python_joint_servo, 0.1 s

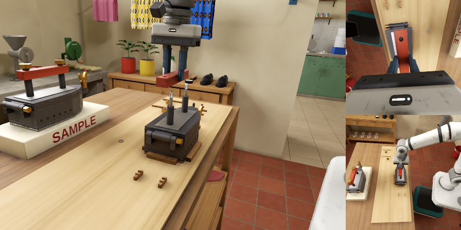R joints -8 15 106 0 58 82, 534 64 1032, 0 0 -100, 97 26 0, 27. Torso joints 472. Camera 175 529 1139, 57 -75 -34, -78 -62 5
arm.servo_j([-0.134, 0.269, 1.854, 0.001, 1.014, 1.439])
arm.gripper.move(0.027)
torso.move(0.472)

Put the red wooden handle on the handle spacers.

arm.servo_j([-0.106, 0.257, 1.880, -0.005, 1.006, 1.411])
arm.gripper.move(0.023)
